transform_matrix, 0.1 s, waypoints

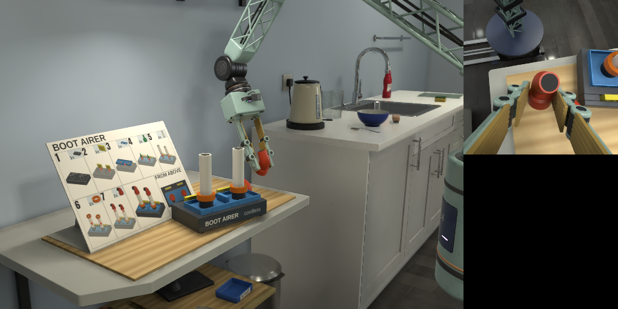R 646 -275 126, -36 33 -87, 72 69 -3, 41. Base. Camera 486 1211 518, 17 -96 -24, -99 -17 0
matrix: -0.592 0.723 -0.356 0.646 0.644 0.690 0.331 -0.275 0.485 -0.033 -0.874 0.126; gripper: 0.041
base: 0.000 0.000 0.000

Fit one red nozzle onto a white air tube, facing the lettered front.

matrix: -0.704 0.626 -0.334 0.646 0.602 0.776 0.186 -0.268 0.376 -0.070 -0.924 0.135; gripper: 0.033
